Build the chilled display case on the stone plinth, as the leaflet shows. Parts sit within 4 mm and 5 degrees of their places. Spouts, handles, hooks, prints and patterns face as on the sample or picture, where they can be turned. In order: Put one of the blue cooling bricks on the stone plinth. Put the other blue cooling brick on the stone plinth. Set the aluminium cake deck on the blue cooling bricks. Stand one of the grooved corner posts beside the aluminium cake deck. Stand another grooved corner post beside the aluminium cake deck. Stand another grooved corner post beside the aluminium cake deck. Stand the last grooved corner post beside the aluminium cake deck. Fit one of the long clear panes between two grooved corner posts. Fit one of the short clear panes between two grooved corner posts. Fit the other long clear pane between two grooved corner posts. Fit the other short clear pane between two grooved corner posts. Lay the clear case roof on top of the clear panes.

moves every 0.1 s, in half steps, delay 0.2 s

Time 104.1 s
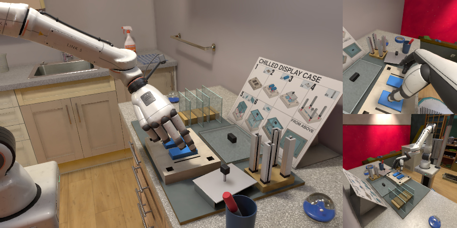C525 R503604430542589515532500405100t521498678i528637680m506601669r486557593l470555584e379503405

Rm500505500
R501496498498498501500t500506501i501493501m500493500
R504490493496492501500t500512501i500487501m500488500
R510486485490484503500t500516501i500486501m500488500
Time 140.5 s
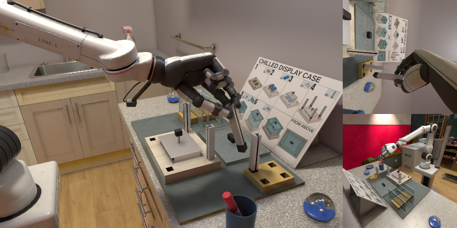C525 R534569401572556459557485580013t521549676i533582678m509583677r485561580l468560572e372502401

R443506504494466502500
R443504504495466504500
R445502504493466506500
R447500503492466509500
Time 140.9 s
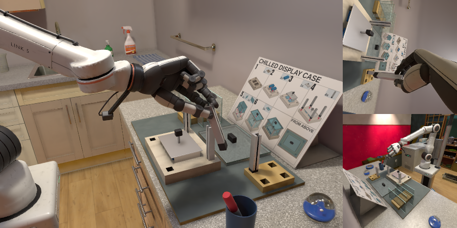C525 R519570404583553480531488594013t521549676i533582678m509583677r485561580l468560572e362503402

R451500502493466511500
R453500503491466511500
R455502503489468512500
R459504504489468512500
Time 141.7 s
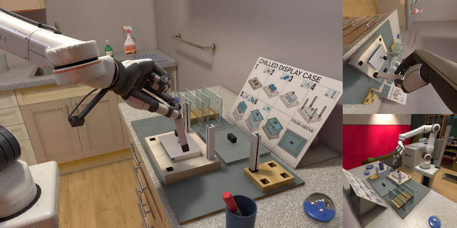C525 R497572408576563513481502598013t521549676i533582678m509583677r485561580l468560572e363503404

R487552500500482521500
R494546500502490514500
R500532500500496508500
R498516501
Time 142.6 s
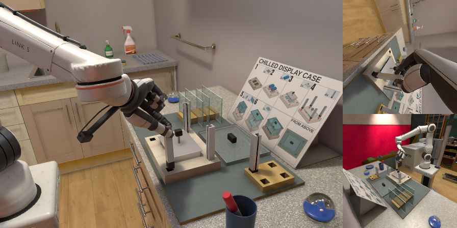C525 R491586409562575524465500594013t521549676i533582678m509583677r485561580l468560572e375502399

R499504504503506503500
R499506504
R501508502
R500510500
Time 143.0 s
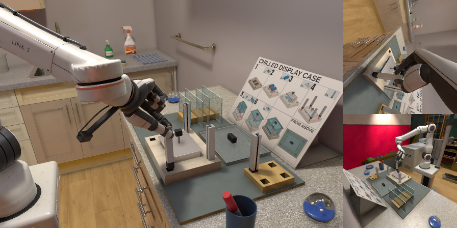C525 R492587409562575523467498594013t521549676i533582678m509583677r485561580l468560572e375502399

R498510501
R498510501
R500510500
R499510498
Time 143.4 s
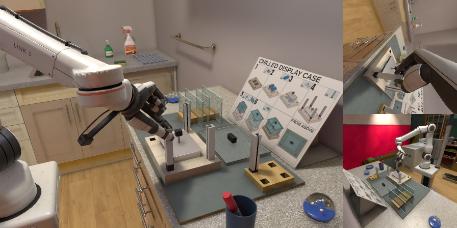C525 R492589409562575523468498595013t521549676i533582678m509583677r485561580l468560572e376502399

R499508498
R498508501
R498510501
R500510500
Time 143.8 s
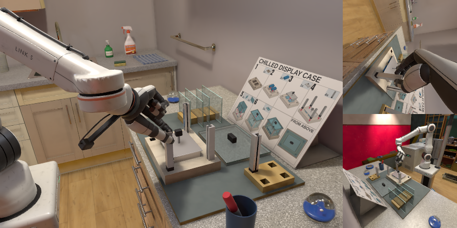C525 R492591409562576523468498595013t521549676i533582678m509583677r485561580l468560572e377502399

R500508500t502533487
R500508500
hold
hold
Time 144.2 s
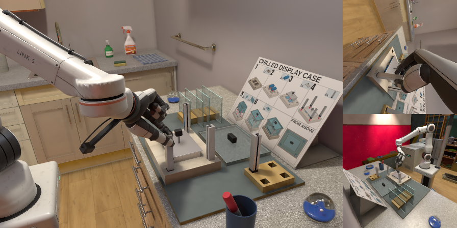C525 R492593409562575523468498595013t521549676i533582678m509583677r485561580l468560572e377502399

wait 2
Rt502525491i498486495m499488495
Rt500509498i499495499m500496499
Rt500499500i500501500m500501500
R498498501t500499500i500501500
R498488501t500499499i500502499m500502499
R500474500t500499500i500502500m500502500
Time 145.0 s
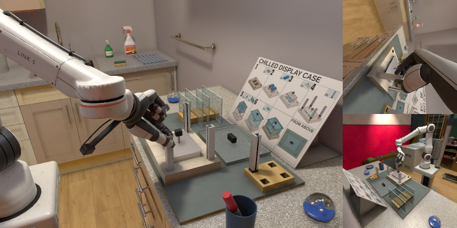C525 R492594409562575523468498595015t520547676i533583679m509584678r485561580l468560572e378502398

R502454499t500495500i500507500m500506500r500499502l500499502
R508440500t501494500i500508500m500506500r500498506l500500504
R535444500t501496500i500505500r500499505l501498505
R566462499r500498509l502497508
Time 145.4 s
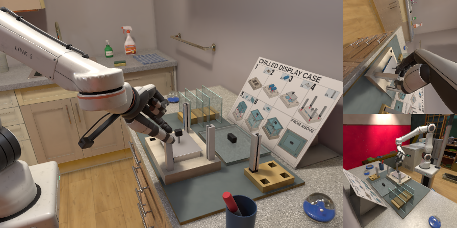C525 R492589409562575523468498595022t520544676i533587678m509588678r485560580l468560573e376502399

R589480499500500500500l502497505
R598490498499500498500r500499506l501498504
R598496498l500500503
R599498498r500500502
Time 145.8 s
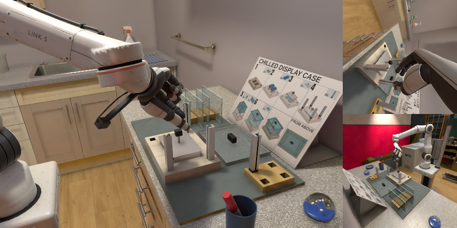C525 R502580409561576522468498595030t521540676i533592678m509592678r485558589l469556580e385503396

R599500496l501500502
R596504494
R598506492500500494500
R595508491
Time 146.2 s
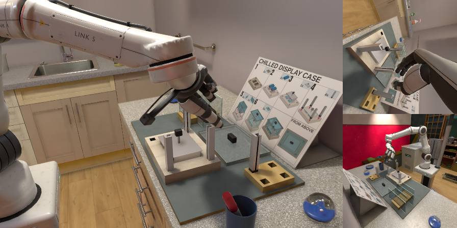C525 R524580409561576522467498594030t521540676i533592678m509592678r486557593l469556584e404509392

R587508491
R573508493499502496500
R543512496
R514516498
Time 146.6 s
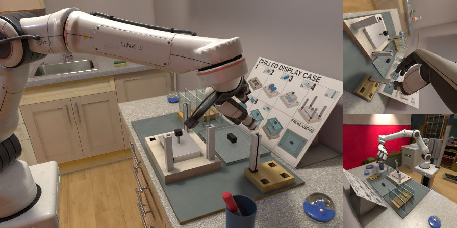C525 R545581407561576523467499594030t521540676i533592678m509592678r486557594l470555585e423519388

R499510498
hold
hold
hold
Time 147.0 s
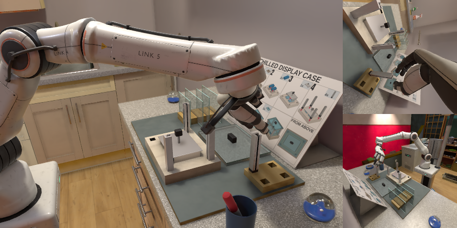C525 R553585406562575522467499595030t521540676i533592678m509592678r486557594l470555585e427523387

hold
hold
R496498501
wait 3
R497508503500498500500
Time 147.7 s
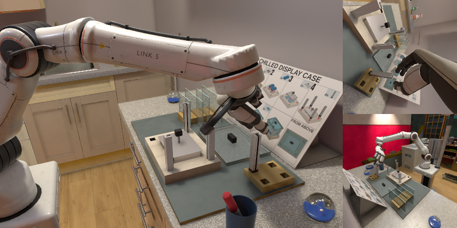C525 R553585406563575522468500595030t521540676i533592678m509592678r486557594l470555585e427523387

R495522506
R497536505
R499540502t500502500i500496499m500498500
R498536501t500504500i500494499m500496500
R496526499
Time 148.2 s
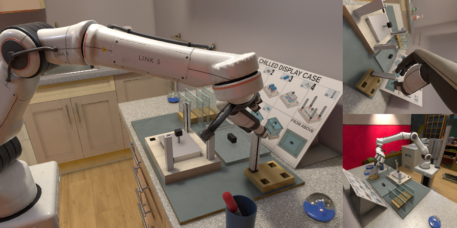C525 R553588407562575522467500594030t521540676i533592678m509592678r486557594l470555585e428523387

R496512499t500504500i500496500m500496500
Rt500503500i500497500m500496500
R498498501t500503500i500497500m500496500
Rt500504500i500496500m500496500
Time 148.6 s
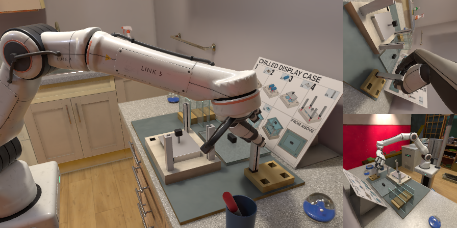C525 R553596407563575522467500594021t521544676i533586678m509588678r486557594l470555585e428524387

Rt500499500i500501500m500495500
Rt501511497i499496499m500495498r500500498l500500498
R498496501t503525491i498490496m500491495r500500496l500500496
R498484501t504536486i497484494m499486492r500500496l501500496
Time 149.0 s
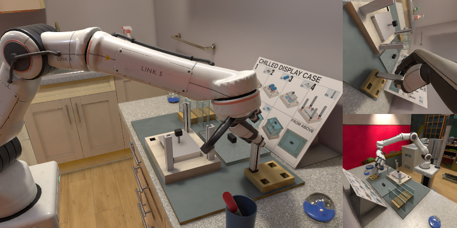C525 R553596407563575522467500594017t521546677i534584678m509583678r486557594l470555585e429524387

R496468501t503533487r500500496l501501496
R493442504i498483494m499485493r500500496l501501496
R486424510r500501496
R462428532r500501496l500501497
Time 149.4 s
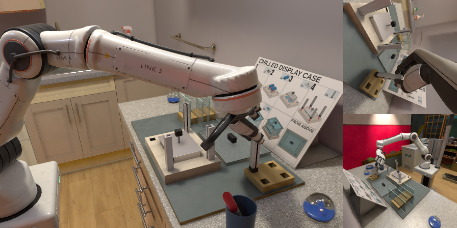C525 R553594407562575522467500594013t522549676i533584678m509583677r486557590l470556581e428523387

R439446556r500501496l500501497
R422460569
R417470573500498500500r500501497l500501497
R415476573
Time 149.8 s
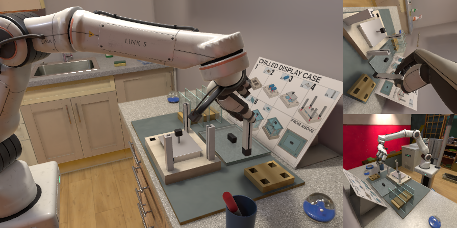C525 R547580412563575522467500594013t521549676i534583678m509583677r486558585l470557576e419516391

R415476571r500502498l500501498
R411474566
R409474560r499502498l500501499
R406474557
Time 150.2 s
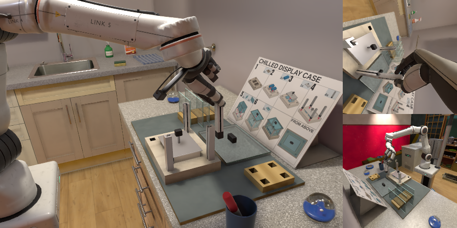C525 R528573430563574522467501594013t521549676i534583678m509583677r486559581l469559573e400507397

R405474551
R401472546502496501500
R401474538
R398484535
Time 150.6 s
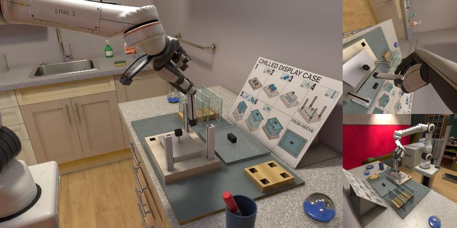C525 R507568443563574522467501594013t521549676i534583678m509583677r485561579l468560572e379502400

R401502533
R416534527
R437564521
R464578511
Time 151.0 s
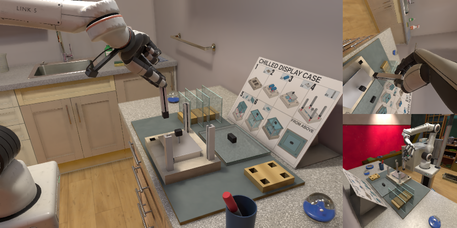C525 R485565451563574523466500594013t521549676i534583678m509583677r485561579l468560572e357503400

R485580505501498502500
R496562501
R499538498t504532487i496483493m498484492
R499516498
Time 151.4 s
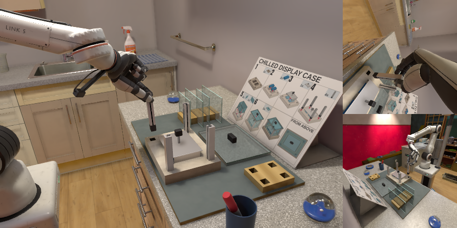C525 R476578454563574523466500594013t521549676i534583678m509583677r485561579l468560572e351505398

R499504498
hold
hold
hold
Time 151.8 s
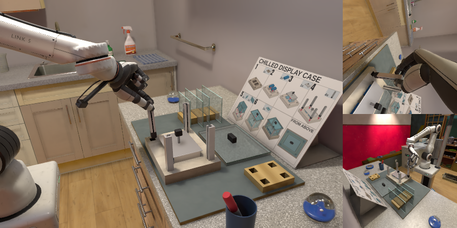C525 R476586454563574524465500594013t521549676i533583678m508583677r485561579l468560572e353504399

hold
R501500498
hold
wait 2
R500500500499498502500
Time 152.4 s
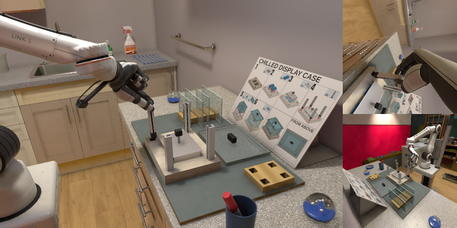C525 R476586454562575524465500594013t521549676i533583678m508583677r485561579l468560572e353504399

R500502500499494504500
R502506499499494504500
R502508499499496502500
R500510500
R498508501
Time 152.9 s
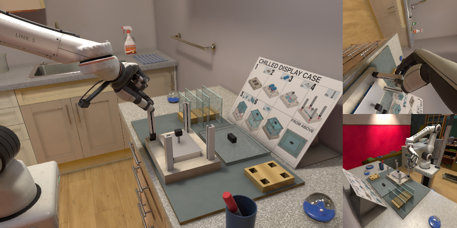C525 R476587454560576525462499593013t521549675i533583678m508583677r485561579l468560572e355504399

R498508499
R499510498
R499510498
R499508498
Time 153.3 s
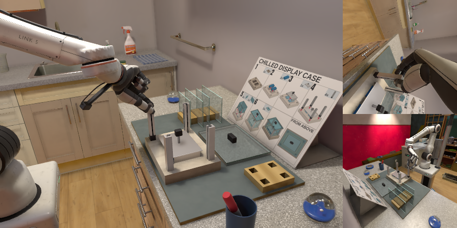C525 R476589454559577525461500592013t521549676i533583678m508583677r485561579l468560572e357504399

R500508500
R500510500t503531488i497482493
R499510498
R499508498
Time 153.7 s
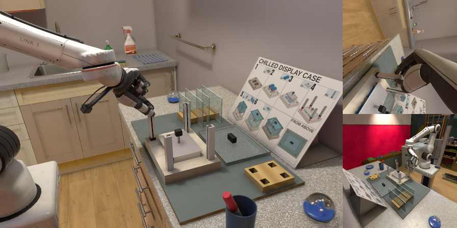C525 R476591454559577525461500592013t521549676i533583678m508583677r485561579l468560572e358503399

R500508500
R500508500
R499506498
hold
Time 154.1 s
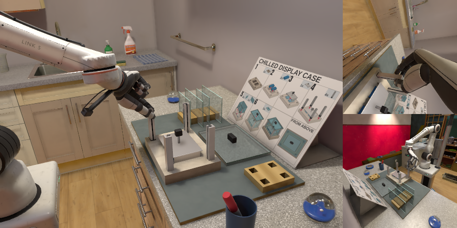C525 R476594454559577525461500592013t521549676i533583678m508583677r485561579l468560572e359503399

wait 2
Rt502516495i499491497m500492497
R500500500t501500500i500499500m500499500
Rt500499500i500501500m500501500
R501498498t500499500i500502500m500502500
R501486498t500499500i500502500m500502500
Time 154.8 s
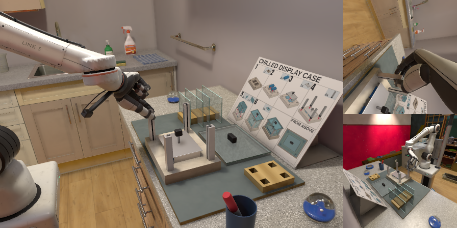C525 R476594454559576525461500592014t521548676i533584678m508583678r485561579l468560572e359503399

R500470500t500498500i500503500m500503500
R501446502503502497500t500494500i500505500m500506500r500500504l501498505
R504428505507504494500t500502500i501497500m501498500r500496515l502496513
R513440515512512492500t501506499i500497499m501497499r500497513
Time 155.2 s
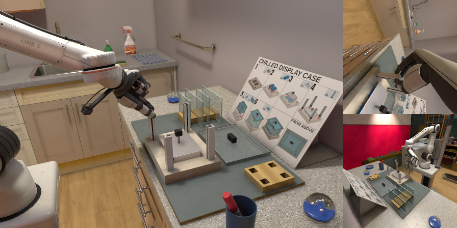C525 R476591454559576525461500592019t521546676i533587678m508586678r485561579l468560572e358503399

R524468526521520494500t502519495i499490497m500490496r500499505l501499504
R532490532527524498500t500501501i500498501m500499501r500500502l500500502
R536504535526526503500t500502500i500499500m500499500r500500501l501500500
R539510539524528503500t501512496i499494498m500494498r500500497l500501498
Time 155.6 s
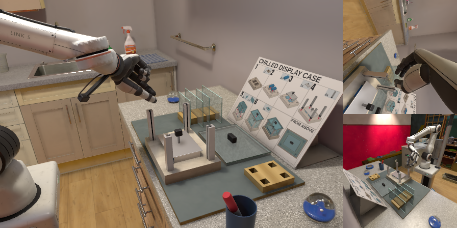C525 R478579457564572526468494594015t522548675i533585677m509585677r486557593l470556584e352504398

R540514542525528505500t500498501i500501500m500501500r500500501l500500501
R540514544523528508500t500504499i500497500m500498500r500500499l500500499
R545512545521530508500t499489504i501505502m500505503r500500503l500499502
R545512547520530511500
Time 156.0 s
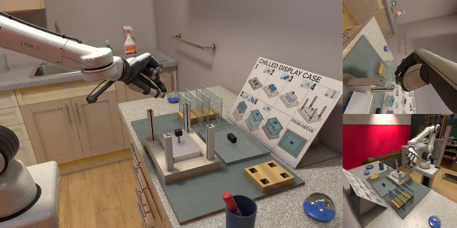C525 R488580467568569525490474596000t522560673i533579676m509579675r486557591l470556583e357503397

R545512547516530512500l501500501
R547512547515532514500
R545508547513530515500
R545508545511530517500
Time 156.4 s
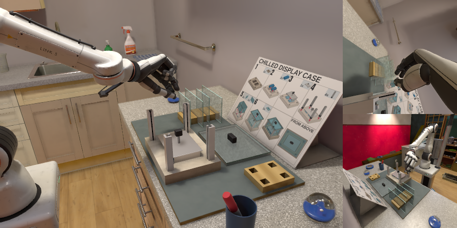C525 R498583477566572519516461591013t521550677i534584678m509584678r486557594l469555585e367502399

R544506543512530519500
R543504539513528521500
R542502536511528522500
R543500533511526524500
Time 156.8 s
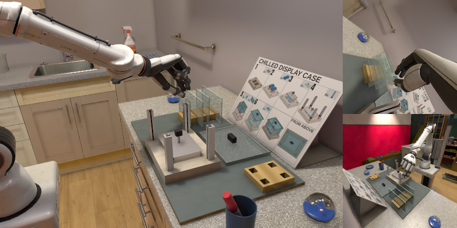C525 R508585487559580511542458581014t521549677i534584678m509584678r486557594l470555585e378502404

R541500532513524523500
R543496527513524523500
R543496525514522525500
R542498523514520527500
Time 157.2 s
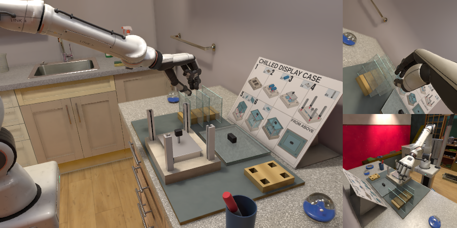C525 R516587496545589508564462566014t521549677i534584678m509584678r486557594l470555585e388504411

R540500522516518526500
R538500522518518526500
R535498521519516528500
R533498521519512528500
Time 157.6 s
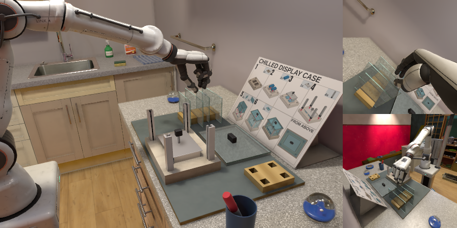C525 R524587501529595511579470553014t521549677i534584678m509584678r486557594l470555585e399508418

R535498519521510527500
R535500519523510527500
R537500518524508526500
R535502519526506526500
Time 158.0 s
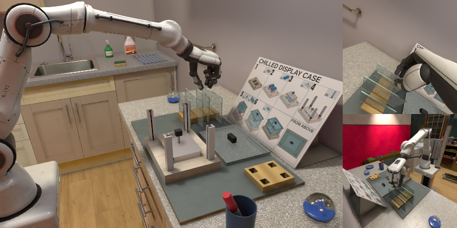C525 R531588508507597523591484539014t521549677i534584678m509584678r486557594l470555585e411514423

R534504515526504524500
R522508510518502518500
R512514505509502510500
R502510501505500503500
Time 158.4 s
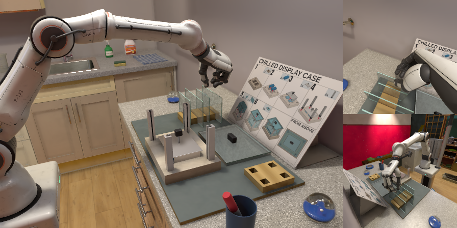C525 R538589513489591540594497533014t521549677i534584678m509584678r486557594l470555585e423523426

hold
hold
hold
hold
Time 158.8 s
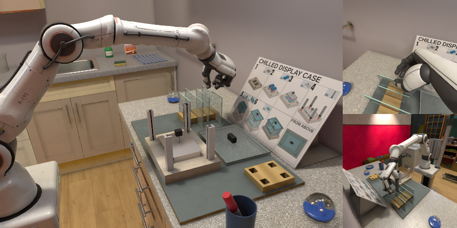C525 R540591514485588544594500533014t521549677i534584678m509584678r486557594l470555585e426525426

hold
hold
R497498497
hold
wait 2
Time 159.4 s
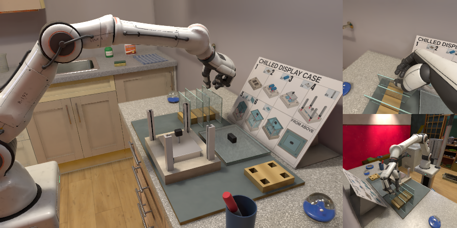C525 R540591514485588544595500533014t521549677i534584678m509584678r486557594l470555585e426525426

R496506501
R494516502
R494530502
R498534501t500504500i500497500m500497500
R498534499501502502500t500506500i500495500m500495500
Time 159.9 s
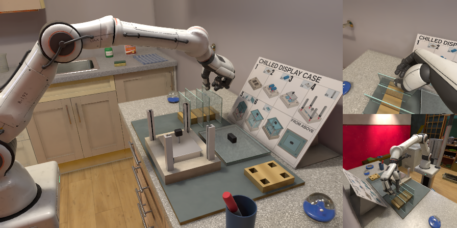C525 R539594514485589544595500533014t521549677i534584678m509584678r486557594l470555585e426525426

R499522498t500506500i500495500m500494500
R498510499500500500500t500505500i500495500m500494500
Rt500505500i500495500m500494500
Rt500501500m500499500
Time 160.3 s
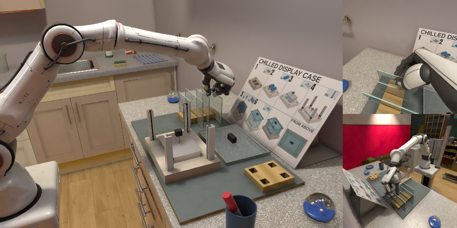C525 R539600515484588544595501532003t521555677i534579678m509578678r486557594l470555585e427526427

Rt501509496i499497498m500496497r500500498l500500499
Rt502518493i498494497m499493495r500500496l500500496
Rt502523491i498491496m499490494r500500496l501500496
R499494496i498491496r500500496l501501496
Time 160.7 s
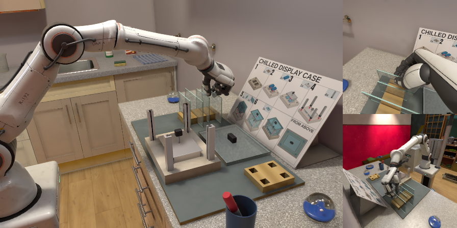C525 R539600515484588544595501532000t522556677i534576678m509577678r486557593l470556584e427526427

R499484496r500500496l501501496
R499470498m499490495r500501496
R498444499r500501496l500501497
R496420495r500501496l500501497
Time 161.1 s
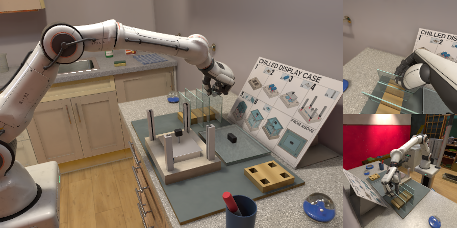C525 R539599515485588544595500532000t521558676i534576677m509576677r486557587l470557578e427526427

R495400483
R491398469r500501496l500501497
R488408451500500500500
R483418436500502500500
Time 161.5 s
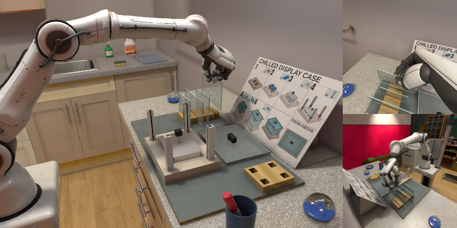C525 R539581513485588544595500532000t521558676i534576677m508576677r486558583l470558575e425524425

R481432420r499502498l500501499
R478444411
R476452405500500500500
R473458404500502500500
